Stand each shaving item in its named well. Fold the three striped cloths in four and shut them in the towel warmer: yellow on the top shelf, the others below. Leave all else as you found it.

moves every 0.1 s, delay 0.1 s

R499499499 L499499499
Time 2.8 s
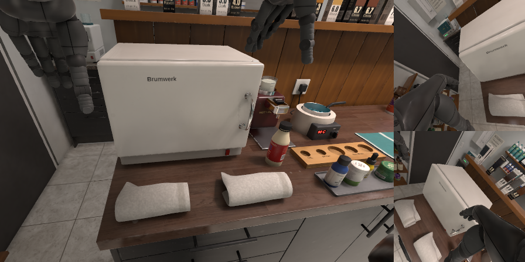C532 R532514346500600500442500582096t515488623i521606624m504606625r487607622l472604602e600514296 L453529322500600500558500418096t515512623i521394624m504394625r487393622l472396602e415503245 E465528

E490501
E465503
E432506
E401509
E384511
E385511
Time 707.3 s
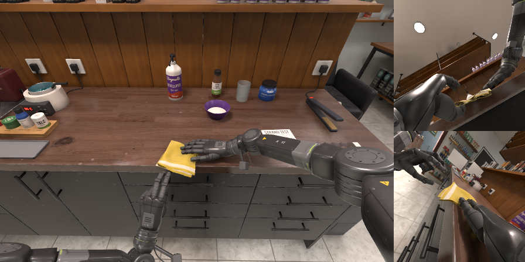C539 R503648377465593509409464522030t556604574i527644596m504654602r482645598l460623585e579579311 L471638346523512597497599488049t512468624i521404626m504404625r490457556l478458551e397613279 E500539

R499500499m500498502 L507499518
Rm500498503 L507498518
Rm500496504 L507497518
L506495516
L505494512
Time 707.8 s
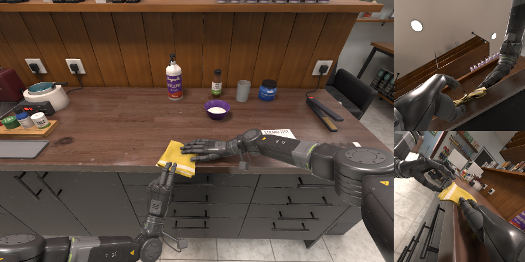C539 R503648377465593509409464522030t556604574i527644596m504654602r482645598l460623585e579579311 L475638356524512596497599488049t512468624i521404626m504404625r490457556l478458551e402613283 E500539

L503493508
L501494504
hold
L500498500
hold
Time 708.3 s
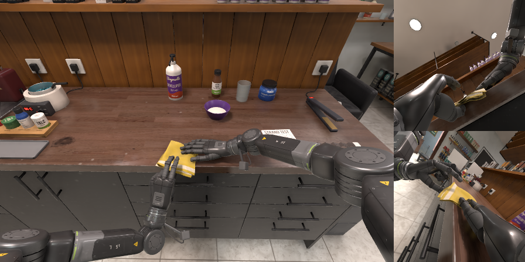C539 R503647377465593509409464522030t556604574i527644596m504653602r482645598l460623585e579579311 L477636360524512596497599488049t512468624i521404626m504404625r490457556l478458551e403613285 E500539

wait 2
R499500497500499499500
R498500495499498499500m501496504
R497500492499497499500
R496500491500497499500
R496500491500497499500
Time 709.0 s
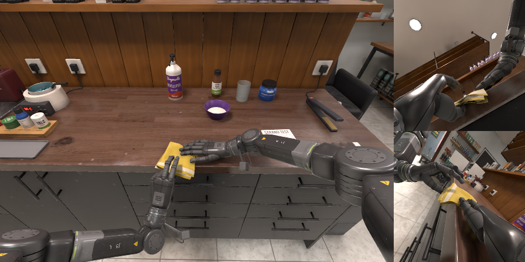C539 R502647375465593507409464519030t556604574i527644596m504653602r482645598l460623585e579579311 L477636360524512596497599488049t512468624i521404626m504404625r490457556l478458551e403613285 E500539

R496500491500496499500
R496500491500496499500
R496500491500497499500
R496500492500497499500
R497501493
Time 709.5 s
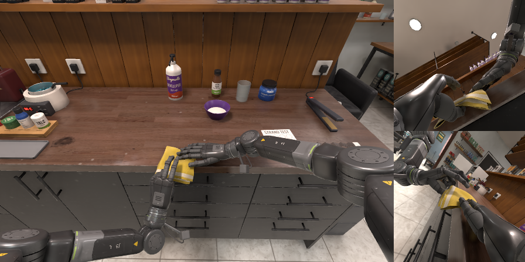C539 R500647371464593505408464514030t556604574i527644596m504653602r482645598l460623585e580578311 L477636360524512596497599488049t512468624i521404626m504404625r490457556l478458551e403613285 E500539

R498500495500498499500m502497504
hold
R499500498
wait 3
Lt499505500
hold
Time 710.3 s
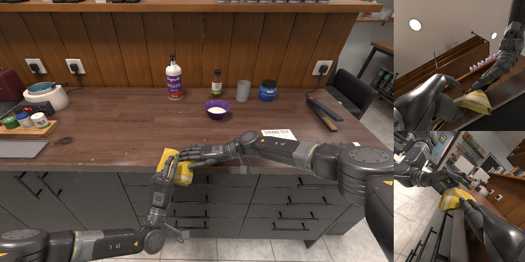C539 R500647370464593505408464512030t556604574i527644596m505653602r482645598l460623585e580578311 L477636360524512596497599488049t512468624i521404626m504404625r490457556l478458551e403613285 E500539

Rm501497504
hold
hold
Rm500498502
Rm500499501
hold
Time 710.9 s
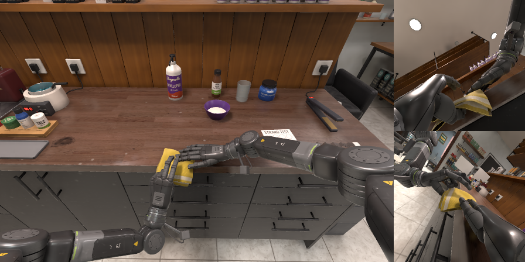C539 R500647370464593505408464512030t556604574i527644596m505653603r482645598l460623585e580578311 L477636360524512596497599488054t511473624i521404626m504404625r490457556l478458551e403613285 E500539

Rm500499501
Rm500499500
R499500499m500499500r500501500
Rm500499499
Rm500499499
Rm500500497
Rm500501496r500500499 Li500509501m500512500
Rm501503494 Li501513501m499510501
Rm501501497r500499500 Li502514501m498510500
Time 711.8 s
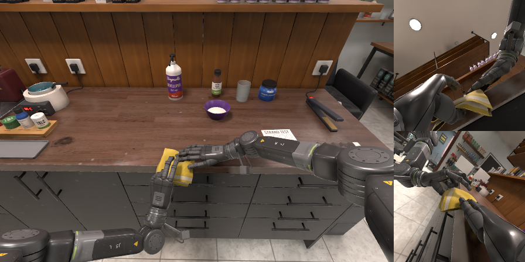C539 R500648369465593504407464512030t556604574i527644596m504654600r482645597l460623585e580578311 L477636360524512596497599488048t511473624i521410626m504411625r490457556l478458551e403613285 E500539

Rm500498502 Li502513500m500513498
Rm499498504 Li501513499m500513498
Ri500499501m499498504 Li500513498m501512497
R500500499m500498504 Li499513498m501512496
Rm500499502 Li498513497m501512496
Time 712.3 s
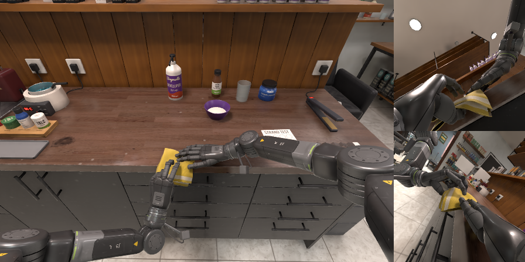C539 R500647370465594505407465512030t556604574i527643596m504654601r482645597l460623585e580578311 L477636360524512596497599488028t511473624i523431625m504429623r490457556l478458551e403613285 E500539

Ri500500501 Li498512496m500511495
Li499512496m500511495
Li499512495m500510494
Rm500498502 Li499511494m501510493
Rm500498503 Li499511494m501509493
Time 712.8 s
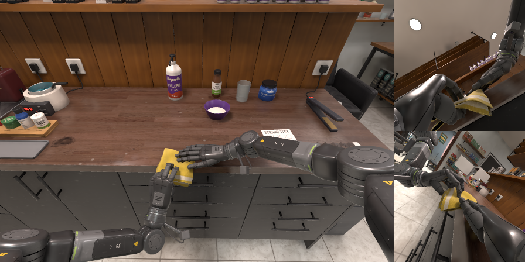C539 R500648370465593505407464512030t556604574i527644597m505654601r482645597l460623585e580578311 L477636360524512596497599488009t511473624i521452619m504447614r490457556l478458551e403613285 E500539

Ri500499500 Li499509494m501509493
Ri500500499 Li499507495m500508493
Ri500499500 Li499504496m500508494
Ri500499501 Li500503496m500507495
Rm499498502 Li500503496
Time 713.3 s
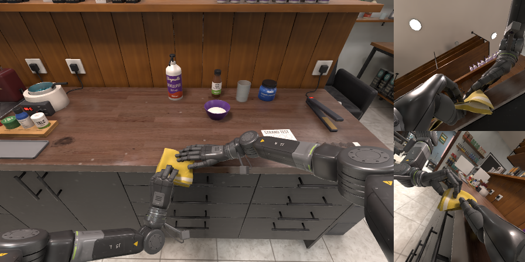C539 R500648370464593505407464512030t556604574i527644596m505654601r482645597l460623585e580578311 L477636360524512596497599488000t510475624i520461612m505460604r490457556l478458551e403613285 E500539

Li500503496
Li500503496
Ri500499502m499497502 Li500503496
Li500503496
Rm500497503 Li500503496
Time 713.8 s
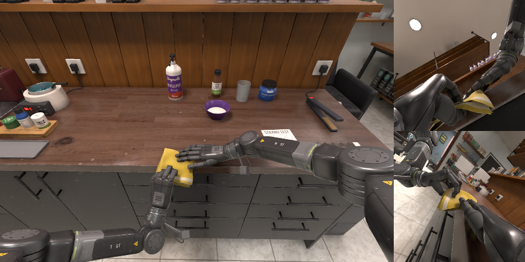C539 R500648370464593505407464512030t556604574i527644597m504654601r482645597l460623585e580578311 L477636360524512596497599488000t510476624i520464608m505463603r490457556l478458551e403613285 E500539

Li500503496
Li499503496
hold
Rm499497504
Li500502498
Ri500499501
